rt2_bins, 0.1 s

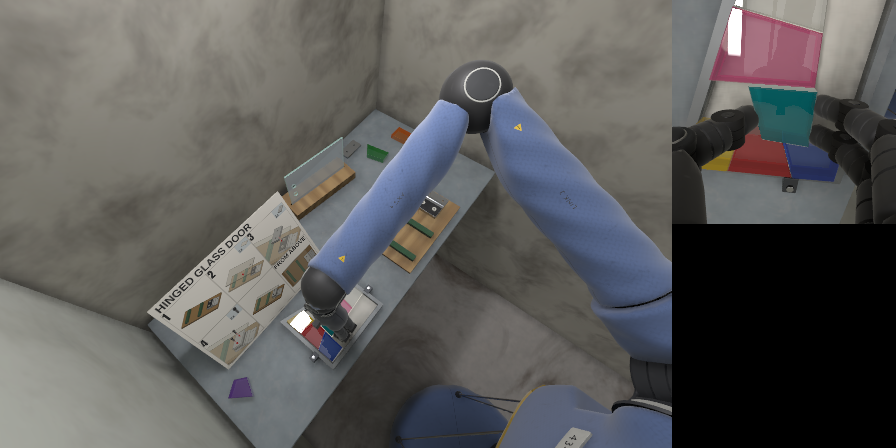R 639 10 42, -1 0 -100, -100 -8 1, 45, tips 0 -34 176, 15 34 178, -15 34 178. Base. Camera 465 131 990, 34 -35 -88, -77 -64 -4

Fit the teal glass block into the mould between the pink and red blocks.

0 128 128 126 128 128 128 203 128 128 128 128 128 128 128 128 128 128 128 128
